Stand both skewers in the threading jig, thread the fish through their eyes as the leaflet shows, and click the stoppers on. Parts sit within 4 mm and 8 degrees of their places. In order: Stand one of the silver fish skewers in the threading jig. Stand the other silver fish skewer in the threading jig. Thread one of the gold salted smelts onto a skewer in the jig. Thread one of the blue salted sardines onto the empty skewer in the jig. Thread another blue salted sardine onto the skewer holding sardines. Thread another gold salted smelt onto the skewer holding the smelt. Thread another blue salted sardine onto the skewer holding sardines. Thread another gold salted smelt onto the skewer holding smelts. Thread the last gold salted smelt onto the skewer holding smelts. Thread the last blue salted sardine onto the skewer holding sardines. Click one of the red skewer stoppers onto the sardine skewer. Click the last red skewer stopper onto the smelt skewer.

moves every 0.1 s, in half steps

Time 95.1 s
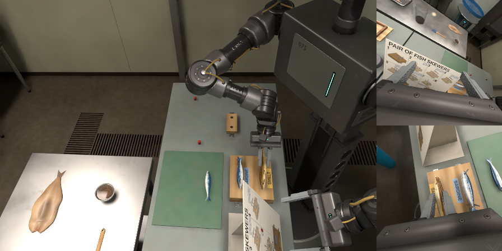C550 R550762411495585448401500511020e495678448 L543689323425564515498475597110e653660298

hold
R500502488
R499504476
R497506467
R498506470
R500506481
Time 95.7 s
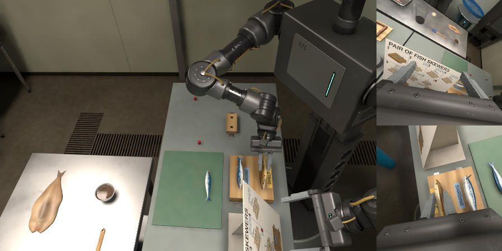C550 R550763406494585448401500511020e495679449 L543689322425564515498475597110e653660298

R500508493
R502512501
R499516502
R500518500
R500522500
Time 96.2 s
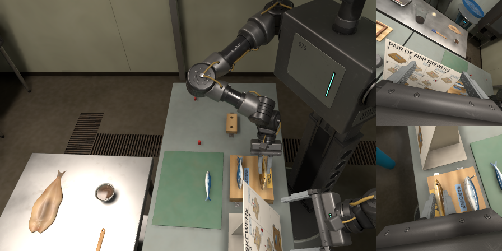C550 R550765405494585448401500511020e494683451 L543689323425564515498475597110e652660298

R501528503
R499528502
R499524502
R500516500
hold
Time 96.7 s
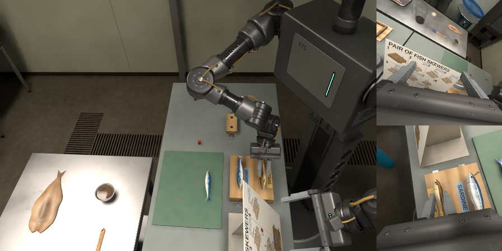C550 R550772405495585448401500511020e494690455 L543689323425564515498475597110e652660298

R500504500
hold
hold
hold
R500498500500500500514
